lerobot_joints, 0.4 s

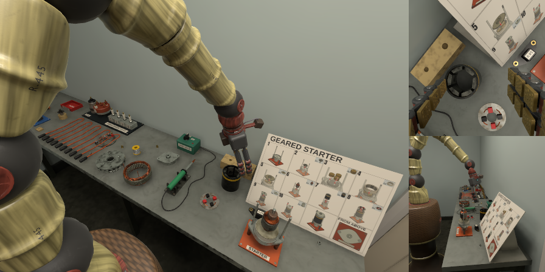R joints 13 3 26 107 -10 26 -138, 575 -142 200, 29 -14 -95, -71 -69 -12, 91. Torso joints 201. Base. Camera 40 -297 710, 69 41 -60, 52 -85 2
{"j1.pos": 12.6, "j2.pos": 2.8, "j3.pos": 25.7, "j4.pos": 107.4, "j5.pos": -9.6, "j6.pos": 25.8, "j7.pos": -137.7, "grip.pos": 69, "t1.pos": 201.4, "forward.pos": 0.0, "left.pos": 0.0, "turn_left.pos": 0.0}

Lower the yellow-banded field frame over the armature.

{"j1.pos": 4.7, "j2.pos": 9.4, "j3.pos": 30.0, "j4.pos": 101.6, "j5.pos": -27.4, "j6.pos": 24.7, "j7.pos": -120.2, "grip.pos": 72, "t1.pos": 201.4, "forward.pos": 0.0, "left.pos": 0.2, "turn_left.pos": 0.0}
